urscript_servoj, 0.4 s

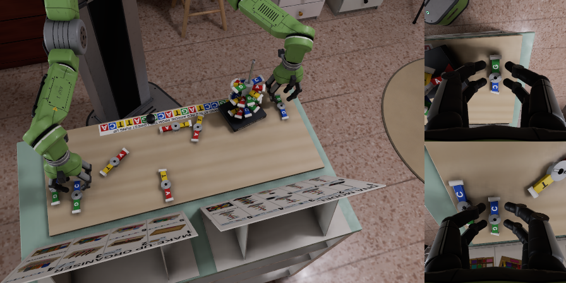R joints 45 -6 30 72 143 114 45, 366 -478 54, 4 -2 -100, 61 80 1, 32, tips 18 -24 146, 18 24 146, -18 24 147, -18 -24 147. L joints 3 20 28 36 152 98 22, 594 213 54, 3 -3 -100, 58 81 -1, 32, tips 18 24 146, 18 -24 146, -18 -24 147, -18 24 147. Torso joints 835. Base. Camera 907 -552 1063, -30 40 -87, 73 69 6
servoj([0.7851, -0.1127, 0.5151, 1.2626, 2.5032, 1.9815, 0.7863]) # right
rq_move(191) # right
set_thumb([0.018, -0.024, 0.146]) # right
set_index([0.018, 0.024, 0.146]) # right
set_middle([-0.018, 0.024, 0.147]) # right
set_ring([-0.018, -0.024, 0.147]) # right
servoj([0.0487, 0.3468, 0.4808, 0.6297, 2.6536, 1.7093, 0.3782]) # left
rq_move(190) # left
set_thumb([0.018, 0.024, 0.146]) # left
set_index([0.018, -0.024, 0.146]) # left
set_middle([-0.018, -0.024, 0.147]) # left
set_ring([-0.018, 0.024, 0.147]) # left
set_torso([0.835])
set_base([0.000, 0.000, 0.0000])

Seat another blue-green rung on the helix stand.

servoj([0.7903, -0.1097, 0.5106, 1.2603, 2.5049, 1.9689, 0.7914]) # right
rq_move(190) # right
set_middle([-0.018, 0.023, 0.147]) # right
set_ring([-0.018, -0.024, 0.146]) # right
set_middle([-0.018, -0.024, 0.146]) # left
set_base([0.000, 0.000, 0.0001])
